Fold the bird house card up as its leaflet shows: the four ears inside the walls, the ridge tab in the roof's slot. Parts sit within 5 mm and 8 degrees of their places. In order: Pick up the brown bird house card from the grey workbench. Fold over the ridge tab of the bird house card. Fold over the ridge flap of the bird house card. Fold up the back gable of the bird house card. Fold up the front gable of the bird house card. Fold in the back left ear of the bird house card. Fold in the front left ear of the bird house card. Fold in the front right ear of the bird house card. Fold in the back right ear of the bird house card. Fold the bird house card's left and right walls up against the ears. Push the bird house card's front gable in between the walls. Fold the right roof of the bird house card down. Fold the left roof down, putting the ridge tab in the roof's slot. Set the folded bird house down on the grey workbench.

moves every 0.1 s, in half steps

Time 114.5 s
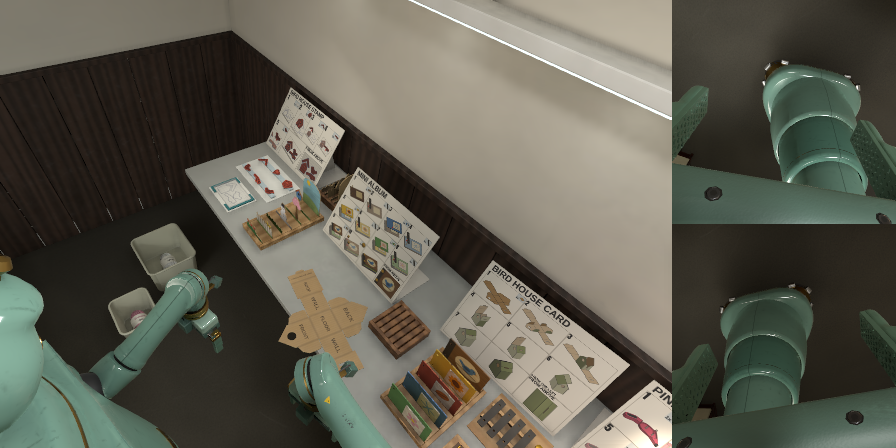C546 R503735328500600500577500436110e535664266 L428747383501600500577500437110e383718331

hold
R501496504500516500500 L509480505505502493500
R503492510502542500500 L526452513514504486500
R506488513504558497500 L537432517519504479500
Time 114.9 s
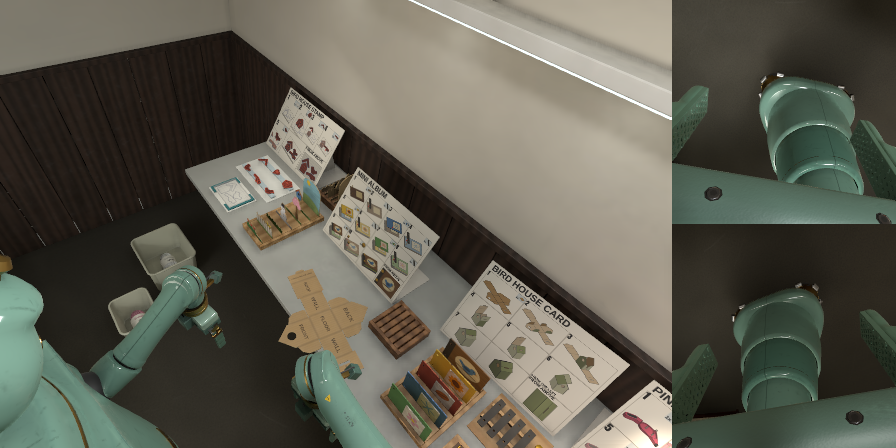C546 R503734330500600501563500422110e535664266 L432741385507599507576499435110e384717332

R506486513504564497500 L539426519521504477500
R506486515504564497500 L539426519521504477500e505496522
R504488514502564500500 L537426519521506479500e503496526
R504488514504564499500 L539424519521506479500e506494529
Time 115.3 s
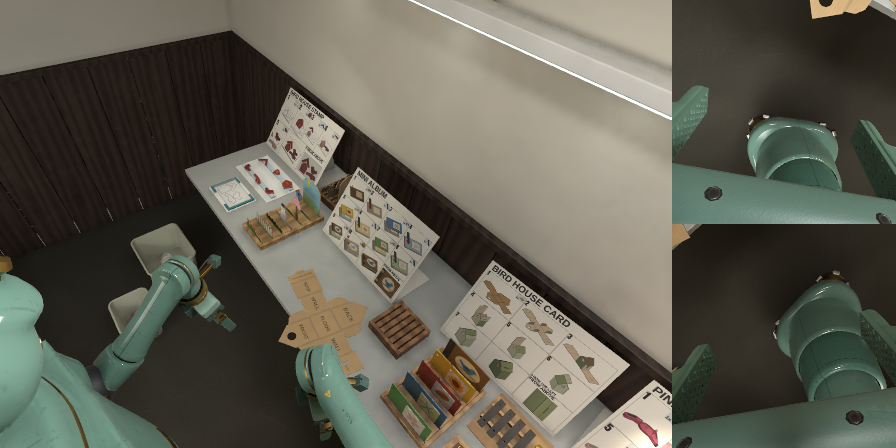C546 R505731333502600502520501402110e534666267 L440725389524595521573497432110e385717335

R504488514504564499500 L537424519521504477500
R504488514504562497500 L539424519521504477500
R504488514504562497500 L539424519521506477500
R506488513504564499500 L537424519521506477500
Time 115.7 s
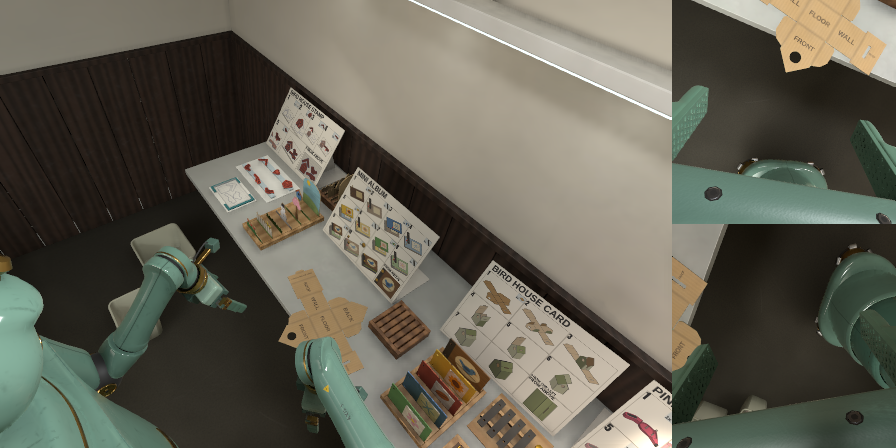C546 R506729336505600503474504404110e533668268 L448709393540585534570496429110e387715342

R504490514504564499500e499498508 L537422519521504477500
R502490512504562499500e502486514 L537422517521504477500
R504488512504562499500e500488514 L537422517521506477500
R504488512504564499500e500488512 L537422517521506477500
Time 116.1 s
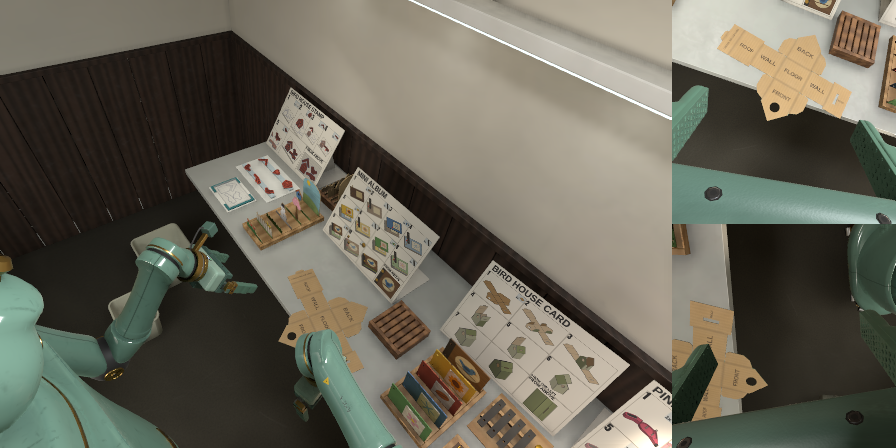C546 R507727338506600503433507426110e533667271 L456692396554571545567496426110e389712350

R502490512504564499500e500492512 L537420517521506477500
R501490510504564499500e500490512 L537420517521504477500
R501490510504564499500e500492512 L537420517521504477500
R501490510506562499500e500488512 L536420515521506477500
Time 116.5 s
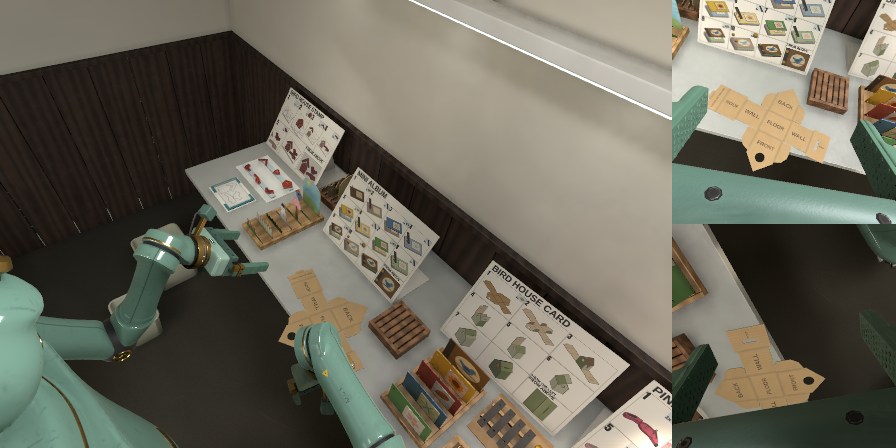C546 R507725340508600503409508460110e532665274 L463678400564556552564497424110e391708358

R499490510506562499500e499492510 L534420516521506477500
R499490510504564501500e499490510 L534418516521504477500
R499492510504564501500e498492512 L534418516521504475500
R499492510504564499500e498490514 L534418514523506475500
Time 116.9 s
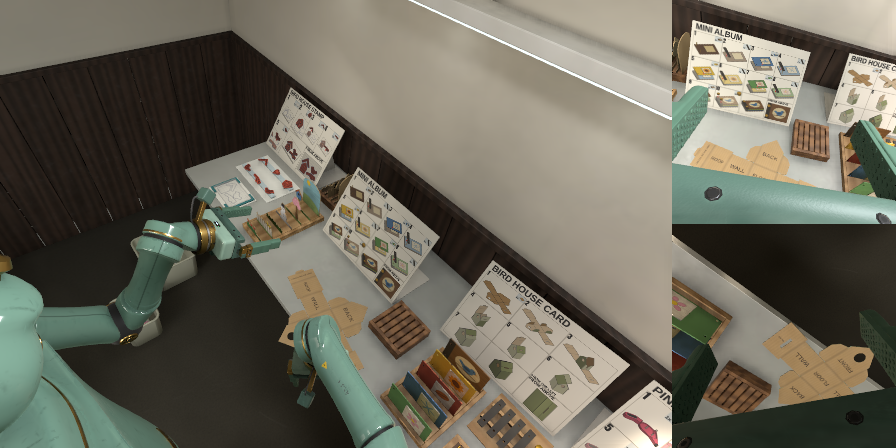C546 R507723343509600502401509512110e532663276 L471658403575534557561498421110e393703366

R499492508504562499500e497496510 L532420514523506477500
R497492506506562499500e497494510 L524440511516504484500
R495492507506564499500e497494510 L510472503
R495492507504564499500e498492512
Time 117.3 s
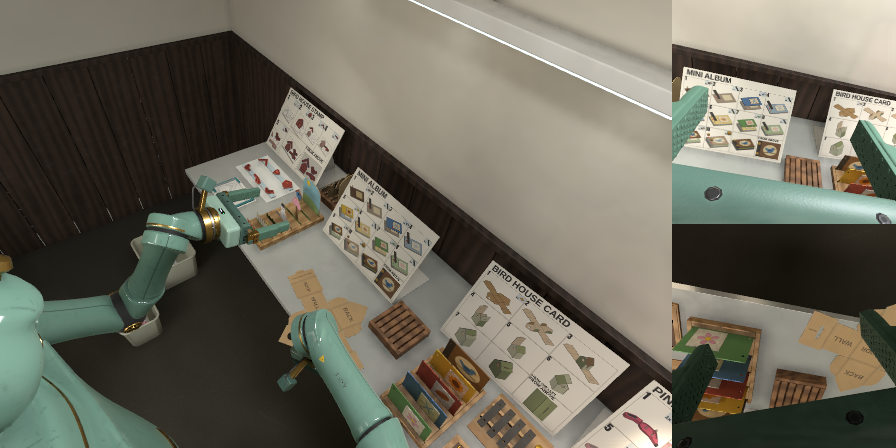C546 R506722345510599501417508556110e531662279 L476648405579522557559500419110e395699371

R495492507504564499500e496492515 L498500498502500498500
R495494507504564499500e498490512
R495496505504562499500
R495496505504562499500e495498511
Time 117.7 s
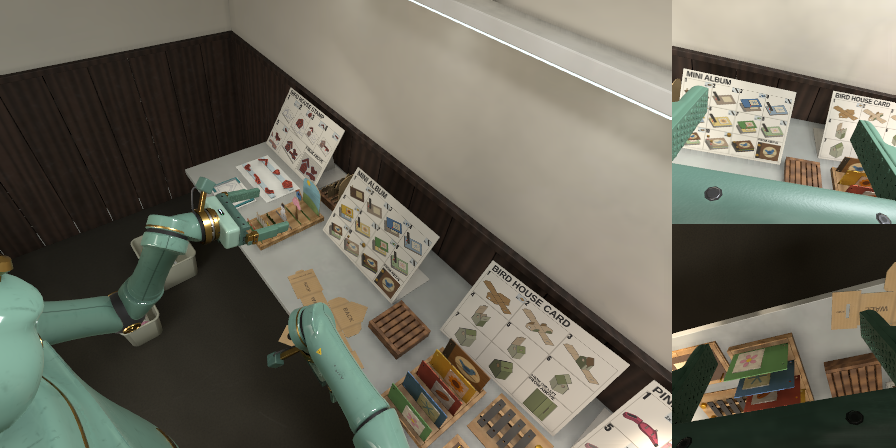C546 R505721346511599499452506587110e530661282 L475649405579521558559500419110e394699371

R492494503504564497500e496492513
R492494503504564497500e496492513
R490496503504564497500e496492513
R490498503504564497500e494498513
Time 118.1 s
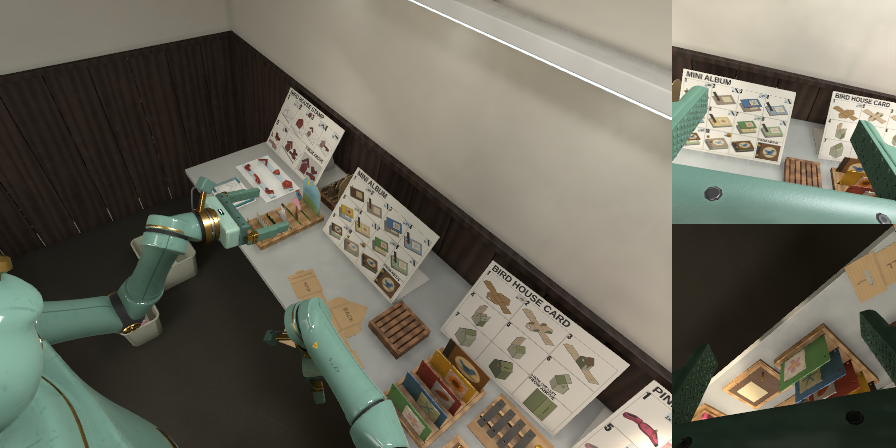C546 R504720347512599497498504600110e529659284 L475649405579521558559500419110e394699371

R488498502502564498500e494498513
R488498500502562498500e494498513
R488498502504562497500e493500511
R488500500504564497500e494496513
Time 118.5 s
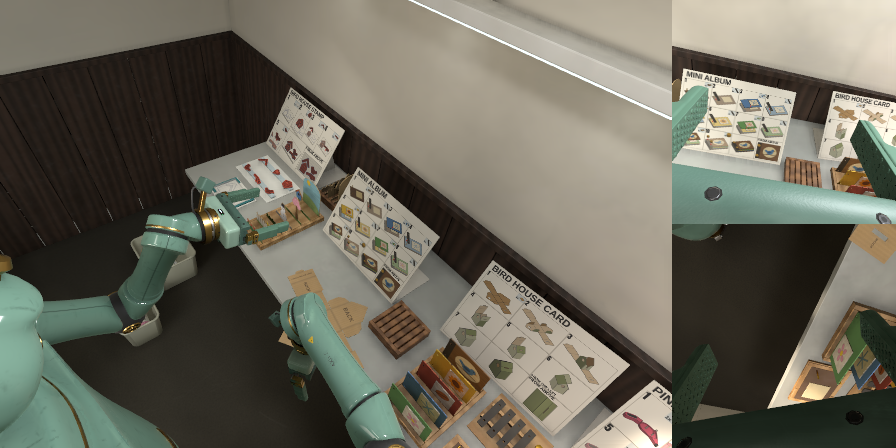C546 R502720347511599494538502593110e528659287 L475649405579521558559500419110e394699371

R486500500502564498500
R490498499500546498500
R494498501500522498500
R498500500
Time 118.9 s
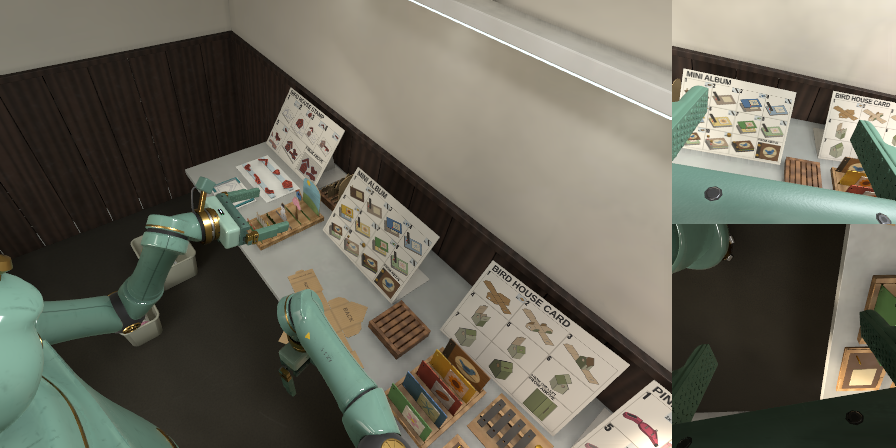C546 R500720348511599491566500575110e527660289 L475649405579521558559500419110e394699371

hold
R500500498
B501501500
B502504498
B504508497
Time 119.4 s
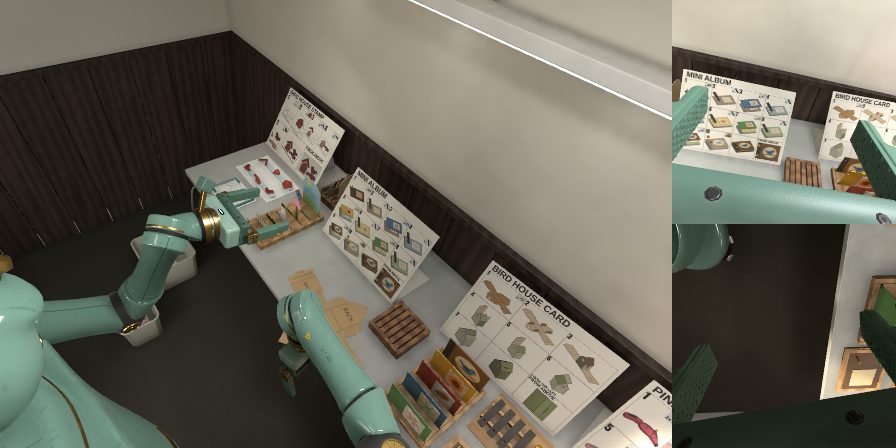C546 R500720348511599491566500575110e526660289 L476648405579521558559500419110e394699371

B507512495
B509516493
B511519492
B514523490
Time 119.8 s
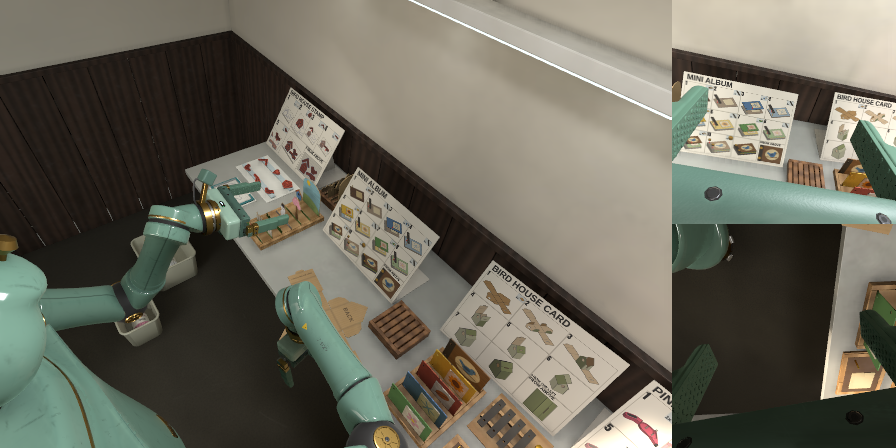C546 R498720353510599490568500574110e524660294 L475649411580521556557500418110e393699379

B516527489
B518531487
B520534486
B522536485
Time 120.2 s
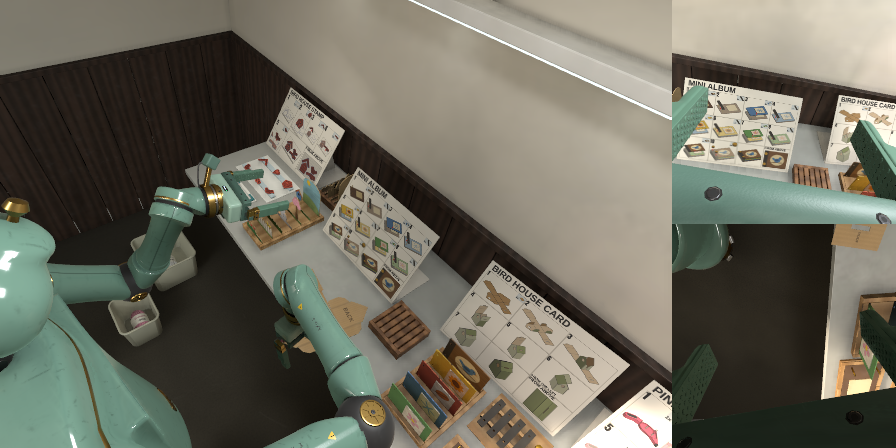C546 R496720362510599490570500572110e519660304 L475649421582521553555500416110e392699393

B523539484
B525542482
B526544481
B527546481
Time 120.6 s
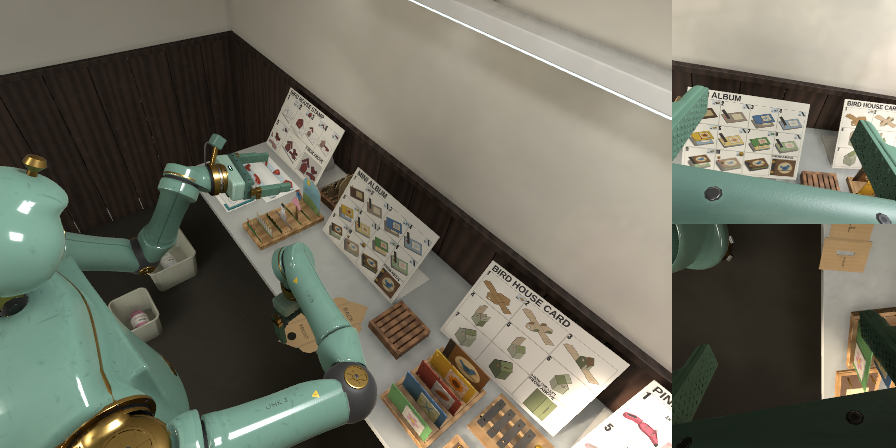C546 R493720378509599490574500567110e514660317 L475649438585521549550500413110e391699413

B529548480
B530549480
B530550479
B530551479
